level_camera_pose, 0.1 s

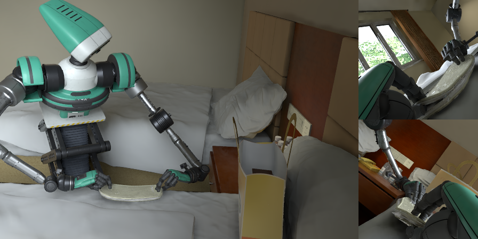R -263 788 1316, 71 67 22, 64 -75 19, 13, tips 17 31 126, 21 59 126, 4 59 126, -10 40 66, -22 39 60. L -42 794 1335, -67 56 -48, 46 83 32, 0, tips 13 -37 125, 20 -52 126, 6 -51 127, -10 -43 56, -22 -42 50. Camera 819, 2 34 94, 100 -5 0
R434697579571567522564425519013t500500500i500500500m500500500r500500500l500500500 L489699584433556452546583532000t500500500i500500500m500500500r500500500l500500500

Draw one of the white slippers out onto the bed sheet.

R434697581571567524563425521000t500504499i500498500m500498499l500500499 L489700584433557453547582533000t506469486i500516493m498517490r500501500
